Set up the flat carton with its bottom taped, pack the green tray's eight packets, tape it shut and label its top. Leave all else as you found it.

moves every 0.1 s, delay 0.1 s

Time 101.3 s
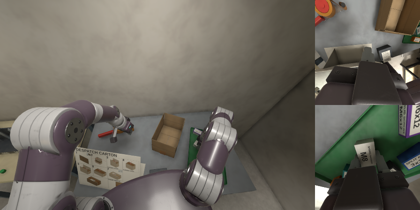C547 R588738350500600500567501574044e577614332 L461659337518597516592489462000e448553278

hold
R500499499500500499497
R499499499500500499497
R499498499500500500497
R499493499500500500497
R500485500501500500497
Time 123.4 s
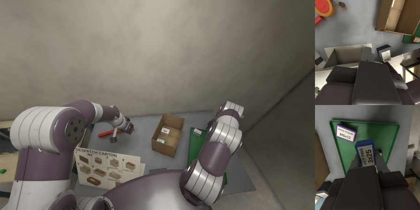C547 R606709367501600501600499500044e579599329 L460659337518597516592489462000e447553278

R437455493499481501497
R434460492499480501497
R432463492500478501497
R430467492500477501497
R428471492499475501497
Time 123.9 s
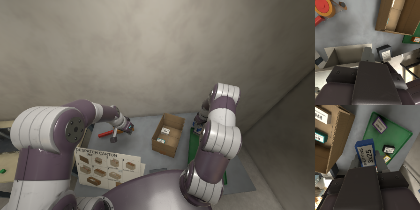C547 R574686364501600501594499535044e558572324 L461659337518597516592489462000e448553278

R427475491499473501500
R425480492499472501500
R424487492499472501500
R424495491500472501500
R432514492500474502500
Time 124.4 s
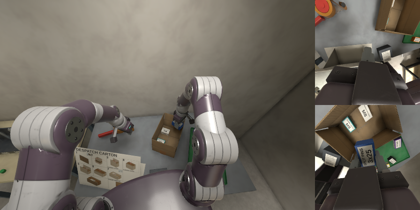C547 R535674361501600500566499575044e535562319 L461659337518597516592489462000e448553279

R445535493500477502500
R466533496500485501500
R486515498
R497502498
R501499497500500501497
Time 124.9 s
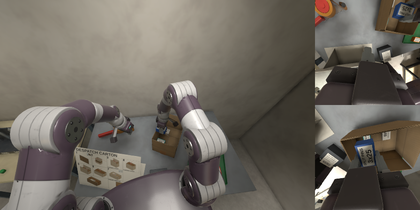C547 R511686358501600500538500593044e522570322 L461659337518597516592489462000e449553278

R500499498500500501497
R500499500500500500497
R500499500501500500497
R500499500501500500497
R500498499500500500497
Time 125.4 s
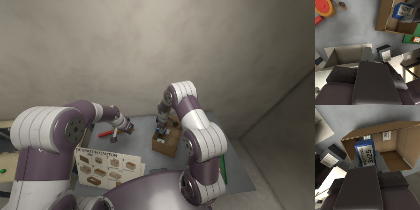C547 R511686358500600500538500593044e521570322 L461659337518597516592489462000e448553278

R502501497500500500497
R506506497
R506518497
R503531498
R500544499
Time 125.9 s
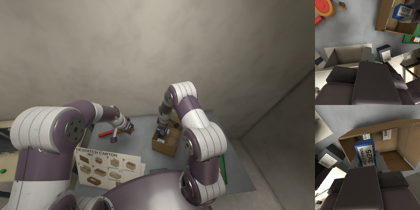C547 R513690358500600500538500593044e522572324 L461659337518597516592489462000e448553279

R499553500
R500558499
R500558498
R500547498
R500531498
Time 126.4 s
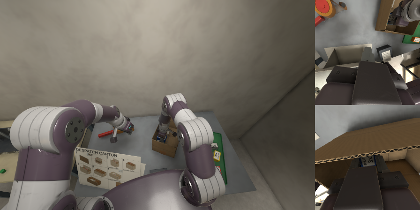C547 R513719358500600499538501593044e519596334 L461659337518597516592489462000e448553278

R500516499
R500507499500500500515
R500502499
hold
hold
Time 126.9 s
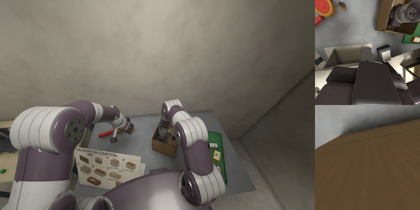C547 R513728358500600500538500593059e518605336 L461659337518597516592489462000e448553278

hold
R500489499
R500474499
R500459499
R500449499
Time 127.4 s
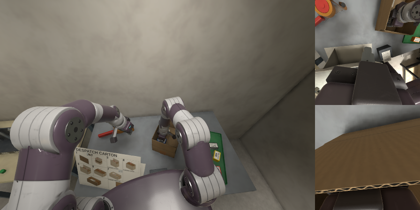C547 R513721357500600500538500593059e519600335 L461659337518597516592489462000e448553278

R499444499
R499443499
R500450499
R501459500
R517466495499508500500
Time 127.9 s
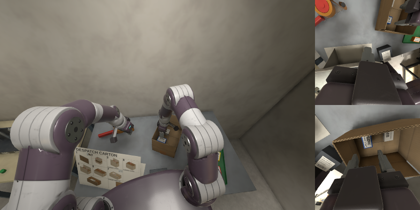C547 R513693358500600500538500593059e521576326 L461659337518597516592489462000e448553279

R540469489500518500503
R558478485500525500500
R567490482499529499500
R569500481499532499500
R568504481499533499504
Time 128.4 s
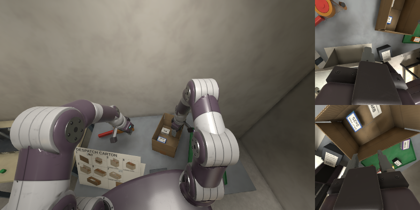C547 R538682351499600500571500571062e536564319 L461659337518597516592489462000e448553279

R568507482499534499500
R568510481500534499500
R568513481500533499500
R567516481500533498500
R566520481499532498500
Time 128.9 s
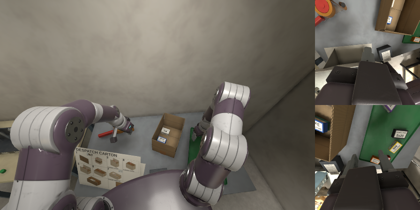C547 R574688341499600500599501517063e559566316 L461659337518597516592489462000e448553279

R565523482499530499504
R562528482500528499500
R559535483500526498500
R549544485500523498500
R537553488500519498500
